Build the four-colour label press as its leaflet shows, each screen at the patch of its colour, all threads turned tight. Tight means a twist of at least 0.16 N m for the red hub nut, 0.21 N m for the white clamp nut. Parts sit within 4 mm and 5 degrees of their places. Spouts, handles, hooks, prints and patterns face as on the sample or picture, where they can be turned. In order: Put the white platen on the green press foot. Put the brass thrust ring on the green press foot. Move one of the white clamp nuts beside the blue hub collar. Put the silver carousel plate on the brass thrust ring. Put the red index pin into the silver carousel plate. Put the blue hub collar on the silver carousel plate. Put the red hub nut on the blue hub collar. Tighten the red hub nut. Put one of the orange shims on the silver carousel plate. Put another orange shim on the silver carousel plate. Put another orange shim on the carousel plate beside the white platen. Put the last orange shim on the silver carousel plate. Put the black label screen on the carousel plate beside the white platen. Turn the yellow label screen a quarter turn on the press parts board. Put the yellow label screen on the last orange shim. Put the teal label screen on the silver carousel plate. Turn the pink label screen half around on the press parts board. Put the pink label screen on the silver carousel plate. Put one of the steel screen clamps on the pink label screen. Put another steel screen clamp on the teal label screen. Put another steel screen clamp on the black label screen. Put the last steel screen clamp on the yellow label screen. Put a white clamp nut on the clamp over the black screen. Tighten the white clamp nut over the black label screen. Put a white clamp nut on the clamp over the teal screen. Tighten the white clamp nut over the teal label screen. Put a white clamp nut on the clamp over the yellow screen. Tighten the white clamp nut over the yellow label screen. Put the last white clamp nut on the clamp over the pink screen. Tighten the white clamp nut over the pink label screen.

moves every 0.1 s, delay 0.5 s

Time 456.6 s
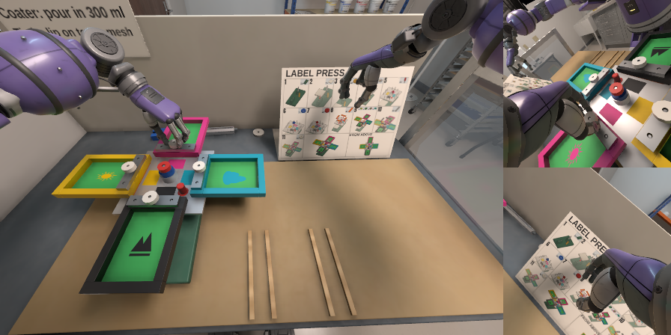C550 R568557364500600500470500595039t515520624i524573625m506574625r490540566e607511274 L443576341501600500406501533021t526469623i523430626m504437624r490458557e400528283 E497550

Lt493503501i501501500m503497501r500501506
Lr500500504
Lt497501500
hold
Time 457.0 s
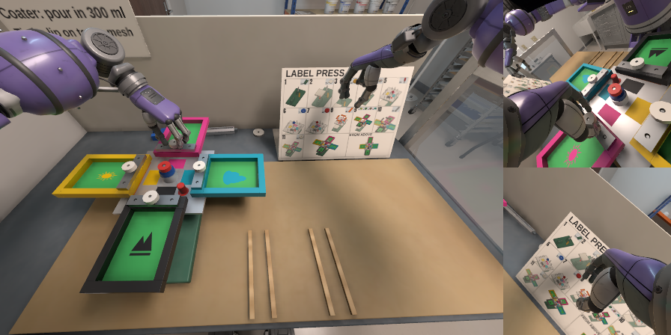C550 R568557364500600500470500595039t515520624i524573625m506574625r490540566e608511274 L443576341500600499406501534030t524474623i523426626m503431624r490459558e401528284 E497550

Lr500500501
hold
L500500500500497500500t499498500i500502500m500502500
L501500500500481500500t500492500i500508500m500508500e485496487
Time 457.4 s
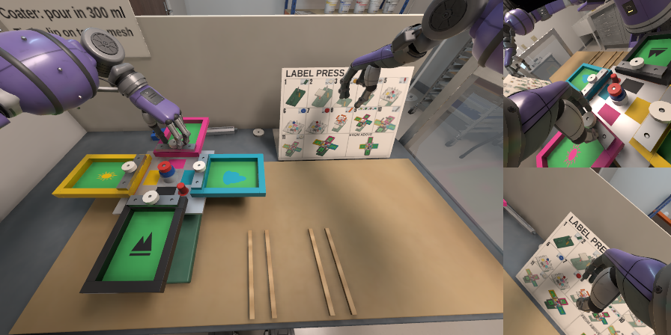C550 R568557364500600500470500595039t515520624i524573625m506574625r490540566e608511274 L443576341500600499406500533037t516479625i524427625m507427625r490460565e401528283 E497550

L501500499500465500500t500497500i500504500m500503500
L501499498500471500500t501488497i499506499m500506498r500500499
L501499499500486500500t502479493i498510497m499509496r500500497
Lt503470488i498514495m499515494
Lt503472489r500500497
L500499500t503471488i498515495m500515494r500500497
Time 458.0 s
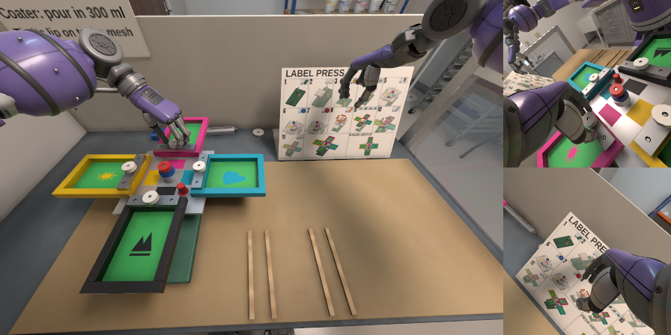C550 R568557364500600500470500595039t515520624i524573625m506574625r490540566e607511274 L443576341500600499403500523032t515476624i524430625m507430625r490460566e398527281 E497550

L499499500
L498499500r500500497
L497499500
Lr500499497
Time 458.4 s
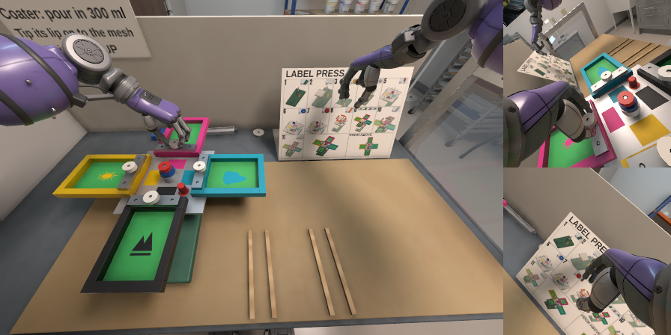C550 R568557364500600500470500595039t515520624i524573625m506574625r490540566e608511274 L443576340500600499400500497022t516470623i523434625m506433624r490460563e393527276 E498550

hold
hold
Lt501477492i499513497m499512496r500499499
Lt500491498i500505499m500505499r500499500
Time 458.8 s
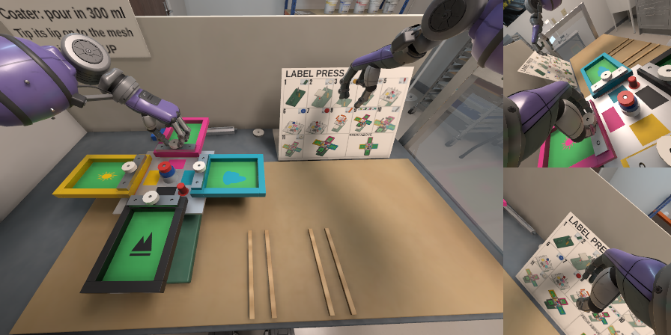C550 R568557364500600500470500595039t515520624i524573625m506574625r490540566e608511274 L443576340500600499400500497021t516469623i523433625m506433625r490460560e392527276 E497550

Lt500501500i499500500m501500500r500500501
L500500500t500501500i499499500m501499500r500501501
Lt500502499i499499499m500499499
Li500498499m500498499
Lt500506500i500496500m500496500r500500501
Lt499506501i500495500m500495500r500501504
